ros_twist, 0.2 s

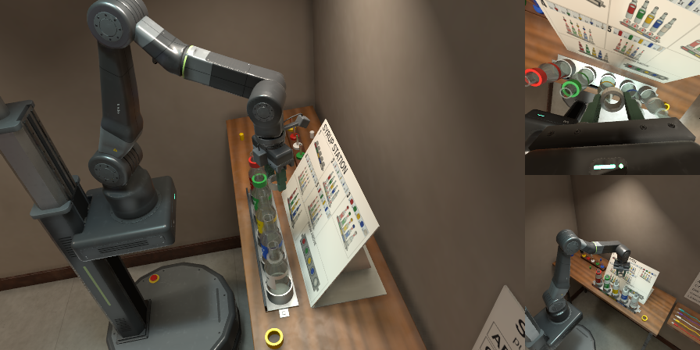R 497 -224 238, 0 1 -100, 39 -92 0, 40. Base. Camera 425 -963 892, 4 76 -65, 98 -15 -11

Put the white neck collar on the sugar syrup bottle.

twist: {linear: {x: -0.054, y: -0.227, z: 0.011}, angular: {x: 0.02, y: 0.00, z: 0.01}}
gripper: {position: 0.001}
cmd_vel: {linear: {x: 0.000, y: 0.000}, angular: {z: 0.00}}
